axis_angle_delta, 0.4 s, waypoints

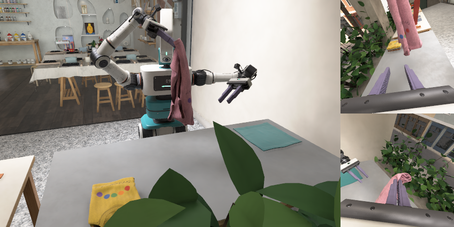R 462 -48 1376, 71 52 -47, 67 -71 22, 4. L 467 228 1085, 42 -77 -48, -91 -36 -22, 49. Base. Camera 1498 -323 1478, -90 22 -38, 24 97 0

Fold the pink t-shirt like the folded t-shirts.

right position: 0.0 0.0 0.0; rotation: 0.32 -0.31 0.89 0.1; gripper: 0.0
base: 0.0 0.0 0.0
